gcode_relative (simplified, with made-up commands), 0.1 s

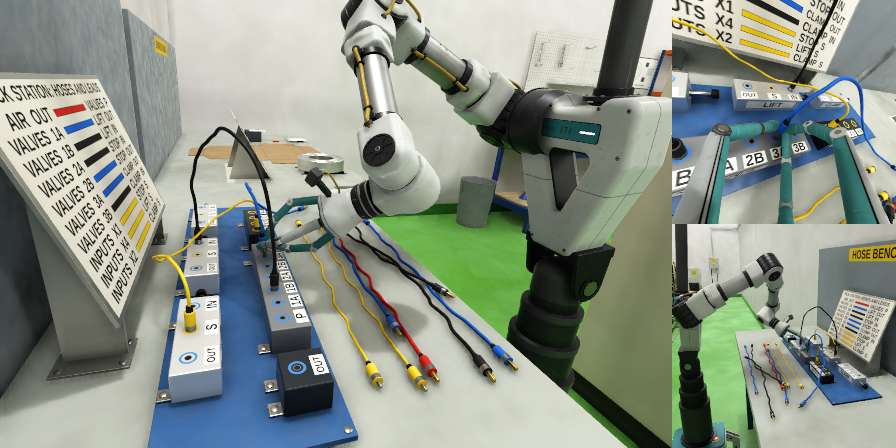R 610 -114 76, 68 -52 -52, -61 -79 -1, 7, tips 0 -14 199, 5 7 197, -3 6 196. Base. Camera 682 523 354, -29 -89 -35, -96 29 6

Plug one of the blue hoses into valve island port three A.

G91 G1 X-0.3 Y-0.2 Z-0.3 A0.0 B0.0 C0.0 S5.2
M100 (index) 1.0 0.5 0.5
